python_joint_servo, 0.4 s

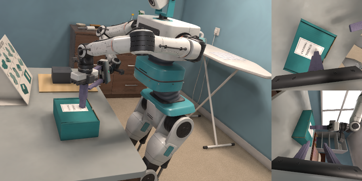R joints 53 66 -113 138 118 51 -152, 391 -94 150, 80 58 -16, 21 -2 98, 60. L joints 99 16 -113 90 98 -70 9, 463 47 90, 1 0 -100, -88 -47 -1, 0. Torso joints 337. Base. Camera 816 1096 625, -48 -80 -37, -88 46 14
right.servo_j([0.919, 1.143, -1.971, 2.400, 2.061, 0.884, -2.650])
right.gripper.move(0.060)
left.servo_j([1.720, 0.274, -1.969, 1.571, 1.715, -1.216, 0.165])
left.gripper.move(0.000)
torso.move(0.337)
base.move(0.000, 0.000, 0.000)

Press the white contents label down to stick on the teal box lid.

right.servo_j([0.920, 1.145, -1.970, 2.403, 2.062, 0.884, -2.653])
left.servo_j([1.754, 0.294, -1.940, 1.593, 1.745, -1.261, 0.159])
